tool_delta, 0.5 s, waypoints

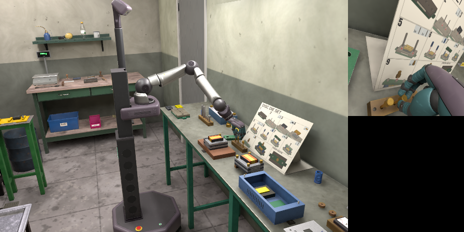R 381 702 1574, 3 100 -2, 92 -4 -39, 6, tips 15 35 124, 24 55 125, 7 57 125, -10 40 66, -21 39 59. Base. Camera 1625, -1 33 94, 100 4 0

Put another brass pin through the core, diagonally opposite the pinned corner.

R500501484500500500494t502518494i498492497m499491496r500500495l501501495
